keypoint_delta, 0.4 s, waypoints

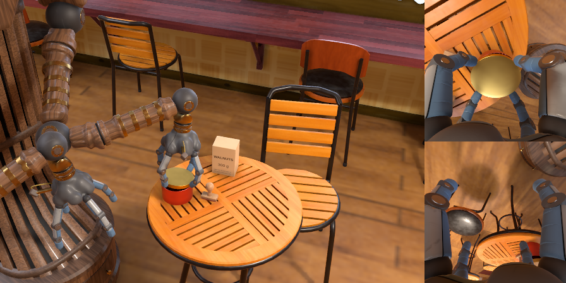R -370 1103 1068, 21 98 -3, 60 -10 79, 195, tips 0 -110 179, 109 0 179, 0 109 179, -109 0 179. L -105 1112 1292, -10 99 -12, -60 -15 -78, 108, tips 0 65 178, 64 0 178, 0 -62 178, -63 0 178. Camera 1841, 1 60 80, 100 -1 0

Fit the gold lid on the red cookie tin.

R500500500i500500500 L496502495510504512492498489t500487498i479502496m500518497r520500497
